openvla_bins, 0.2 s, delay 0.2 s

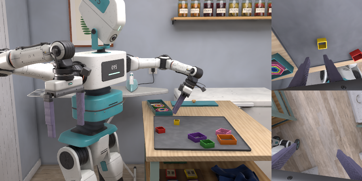R -231 124 978, 1 98 21, -50 18 -85, 128. L 233 119 1729, -44 86 25, -14 21 -97, 42. Base. Camera 1418, -1 -98 -21

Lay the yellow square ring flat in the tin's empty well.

128 128 128 128 128 128 255 128 132 126 128 128 128 84 128 128 128
